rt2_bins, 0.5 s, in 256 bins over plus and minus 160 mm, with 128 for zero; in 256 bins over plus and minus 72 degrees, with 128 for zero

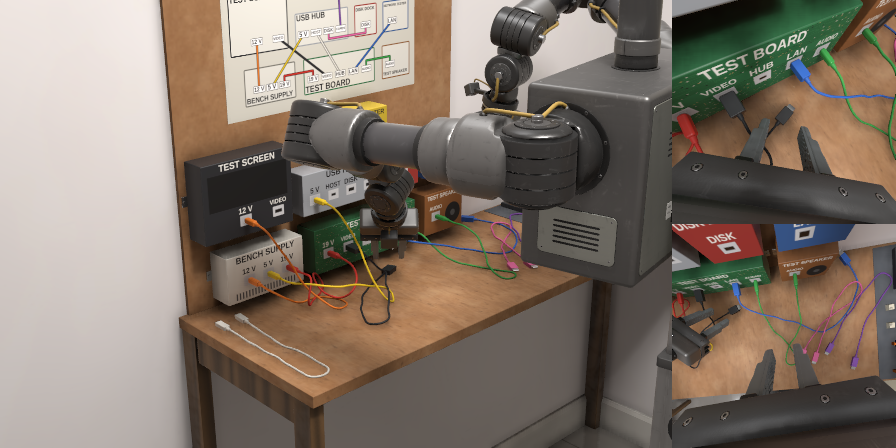R 449 -254 216, 26 -2 -97, -9 -100 0, 26. L 564 -90 60, 35 -46 -82, -80 -60 0, 40. Base. Camera -489 1357 780, 60 -73 -35, -78 -63 -2

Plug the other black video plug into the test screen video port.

0 128 128 128 128 128 128 195 137 115 110 128 128 124 162 128 128 128
